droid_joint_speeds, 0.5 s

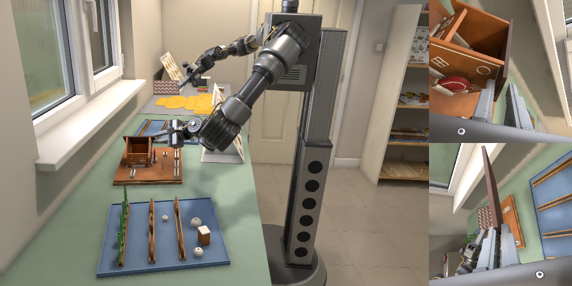R joints 47 66 -65 121 -22 -9 -49, 523 -228 263, 55 69 -48, 12 -63 -77, 5. L joints 40 37 -99 106 49 -43 -82, 554 144 121, 89 -28 -36, 11 -64 76, 18. Torso joints 832. Base. Camera 226 1402 636, 6 -92 -38, -100 -8 3

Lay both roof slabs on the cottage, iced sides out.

[0.00, 0.00, 0.00, 0.00, 0.00, 0.00, 0.00, 1.00, 0.47, 0.69, -0.23, 0.51, -0.97, 0.21, 0.67, 0.81, 0.000, 0.000, 0.000, 0.000]
